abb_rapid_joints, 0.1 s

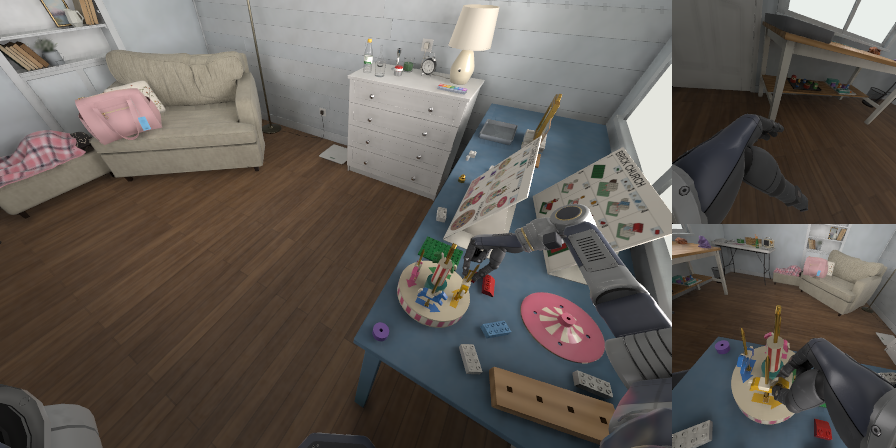R joints 49 65 -66 38 103 -92 -59, 523 -322 901, -36 32 -87, 62 78 3, 2, tips 16 33 124, 18 54 126, 6 45 63, -10 43 56, -22 42 51. L joints -42 -38 2 68 -28 -84 -134, 45 438 629, 37 67 -64, 87 -49 0, 96, tips 15 12 123, 21 -106 124, 4 -106 125, -13 -107 122, -28 -104 102. Torso joints 606. Base. Head 3 45. Camera 113 4 1470, 71 4 -71, 5 -100 0
T_ROB_R: MoveAbsJ [48.9,65.0,-65.5,37.7,102.6,-91.9,-58.7], vmax, fine, tool0;
T_ROB_R: g_MoveTo 1.8;
T_ROB_R: Set_thumb [16.1,32.5,124.2];
T_ROB_R: Set_index [17.8,54.2,125.9];
T_ROB_R: Set_middle [6.5,44.6,62.7];
T_ROB_R: Set_ring [-10.0,42.8,56.2];
T_ROB_R: Set_little [-21.8,41.8,51.1];
T_ROB_L: MoveAbsJ [-42.1,-37.6,1.6,67.5,-28.1,-84.4,-133.8], vmax, fine, tool0;
T_ROB_L: g_MoveTo 96.0;
T_ROB_L: Set_thumb [15.0,12.0,123.1];
T_ROB_L: Set_index [21.1,-105.7,124.2];
T_ROB_L: Set_middle [4.0,-106.2,125.3];
T_ROB_L: Set_ring [-12.6,-106.9,121.5];
T_ROB_L: Set_little [-28.2,-104.4,102.2];
Set_torso [606.2];
Set_base [0.0,0.0,0.0];
Set_head [3.1,45.0];

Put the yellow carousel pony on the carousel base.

T_ROB_R: MoveAbsJ [48.8,64.5,-66.2,37.2,102.7,-91.0,-58.9], vmax, fine, tool0;
T_ROB_R: g_MoveTo 0.0;
T_ROB_R: Set_thumb [17.0,45.5,120.2];
T_ROB_R: Set_index [19.1,40.4,120.4];
T_ROB_R: Set_middle [6.4,44.1,63.4];
T_ROB_R: Set_ring [-10.1,42.7,56.0];
T_ROB_R: Set_little [-21.1,41.0,51.8];
T_ROB_L: MoveAbsJ [-42.1,-37.5,1.6,67.4,-28.1,-84.3,-133.7], vmax, fine, tool0;
Set_base [0.1,0.0,0.0];
